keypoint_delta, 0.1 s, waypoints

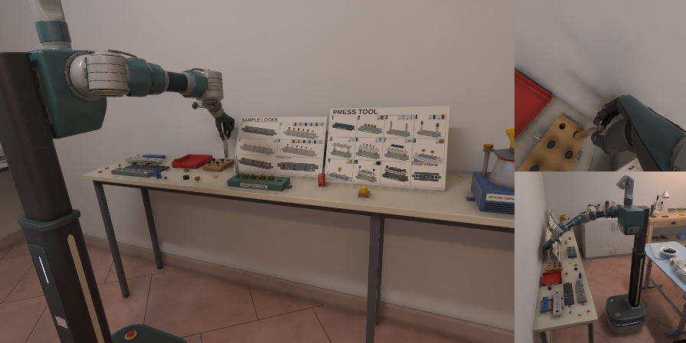R -186 311 1522, 1 100 0, 43 0 90, 11, tips 15 34 124, 23 60 125, 5 59 125, -10 41 57, -21 40 52. Base. Camera 457, -2 31 95, 100 8 0

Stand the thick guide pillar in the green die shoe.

R501486478505501509495501489t502520493i498489496m500491496r499501499l500500500 B500500500
